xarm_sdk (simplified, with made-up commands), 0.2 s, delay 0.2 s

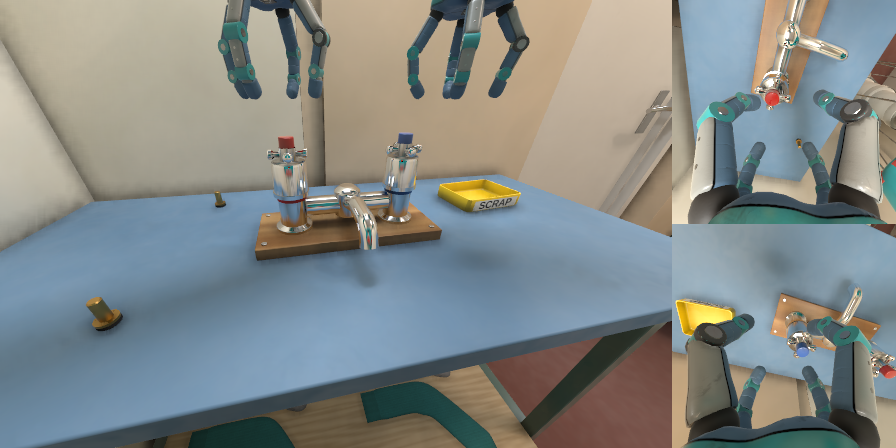R 472 -237 221, -1 -1 -100, 48 88 -1, 77, tips 0 -49 123, 41 0 123, 0 41 123, -41 0 123. L 483 -10 222, 0 0 -100, -48 -88 0, 77, tips 0 49 124, 42 0 124, 0 -42 124, -42 0 124. Base. Camera 166 -18 213, 85 -17 -50, -20 -98 0
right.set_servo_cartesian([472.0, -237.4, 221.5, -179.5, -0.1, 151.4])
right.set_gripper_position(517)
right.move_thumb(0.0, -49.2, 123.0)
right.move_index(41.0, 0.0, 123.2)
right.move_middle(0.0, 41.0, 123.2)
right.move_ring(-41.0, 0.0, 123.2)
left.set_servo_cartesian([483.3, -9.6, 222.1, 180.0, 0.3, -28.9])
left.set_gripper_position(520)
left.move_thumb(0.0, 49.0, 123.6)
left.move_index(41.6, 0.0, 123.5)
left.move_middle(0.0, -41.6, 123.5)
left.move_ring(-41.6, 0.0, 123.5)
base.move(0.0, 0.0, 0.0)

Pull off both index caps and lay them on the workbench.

right.set_servo_cartesian([507.9, -191.9, 205.4, -179.4, 0.0, 135.9])
right.set_gripper_position(343)
right.move_thumb(0.0, -31.8, 123.0)
right.move_index(29.4, 0.0, 123.2)
right.move_middle(0.0, 29.4, 123.2)
right.move_ring(-29.4, 0.0, 123.2)
left.set_servo_cartesian([510.9, -10.5, 203.2, 180.5, 0.3, -44.6])
left.set_gripper_position(349)
left.move_thumb(0.0, 31.7, 123.6)
left.move_index(29.8, 0.0, 123.6)
left.move_middle(0.0, -29.8, 123.6)
left.move_ring(-29.8, 0.0, 123.6)
